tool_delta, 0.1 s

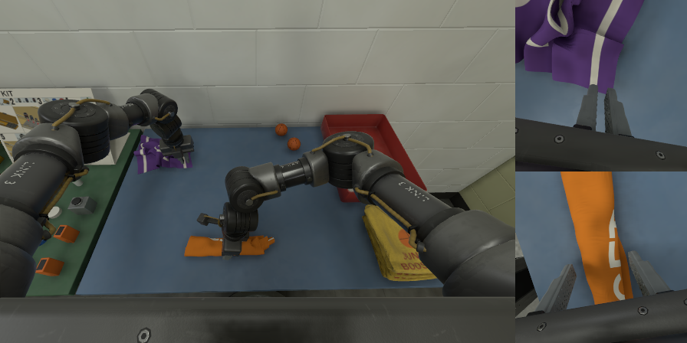R -94 664 199, -25 97 -1, -3 0 100, 70. L -296 669 536, 0 100 8, 98 -1 21, 11. Base. Head 0 54. Camera 1509, 0 81 58, 100 0 0

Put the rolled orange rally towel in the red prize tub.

R497500517500500500500 L501499514500499501500 B500500500 E500500
